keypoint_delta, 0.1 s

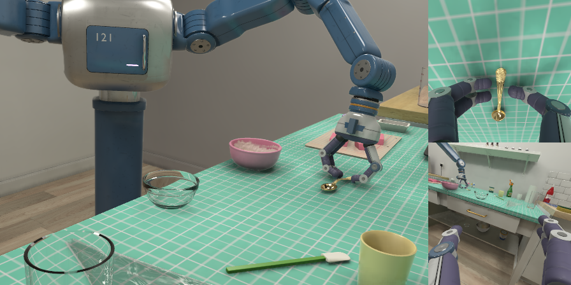R -504 278 731, 96 6 -27, -25 -27 -93, 126, tips 0 -75 146, 12 74 147, -12 74 147. L 304 322 921, -16 97 -17, 75 1 -66, 24, tips 0 21 130, 12 -20 131, -12 -20 131. Camera 325, 2 27 96, 100 -7 0

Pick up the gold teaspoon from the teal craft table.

R500500500 L500503500500500500500501500t500500500i500500500m500500500
